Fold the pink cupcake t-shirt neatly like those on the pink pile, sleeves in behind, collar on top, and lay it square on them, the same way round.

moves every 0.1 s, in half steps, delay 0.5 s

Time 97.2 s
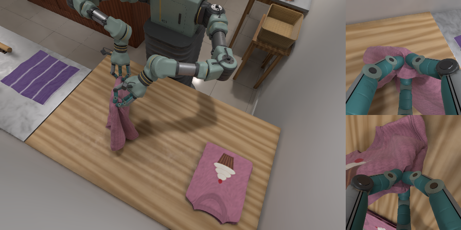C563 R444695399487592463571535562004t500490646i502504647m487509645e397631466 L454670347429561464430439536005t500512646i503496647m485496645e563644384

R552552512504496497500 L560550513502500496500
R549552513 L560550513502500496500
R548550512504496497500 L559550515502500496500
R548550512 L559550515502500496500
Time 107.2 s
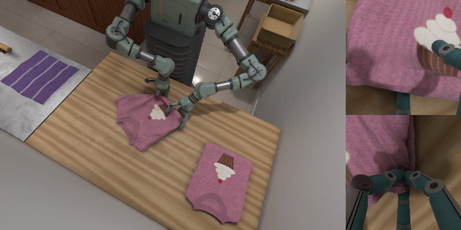C563 R495741409488599492540512591004t500490646i502504647m487508645e439659436 L517743373437571468422439517089t500550646i579454642m486492647e618678408

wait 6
Lt500498500
Lt500485501m507504499
Lt500493504
Lt500493504m508504499
Lt500491503
Lt500487500
Lt500485499
Lt500484498
Lt500485498
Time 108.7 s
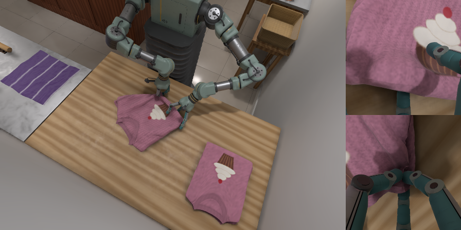C563 R495741409488599492540512591004t500490646i502504647m487508645e439659436 L517743373437571468422439517080t500541648i579454642m490494646e618678407

Lt500485497
Lt500486497
Lt500489497
hold
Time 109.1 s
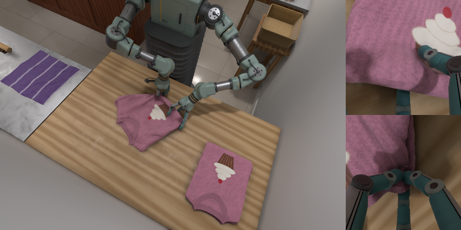C563 R495741409488599492540512591004t500490646i502504647m487508645e439659436 L517743373437571468422439517068t500528650i579454642m495496646e618678407

hold
hold
hold
hold
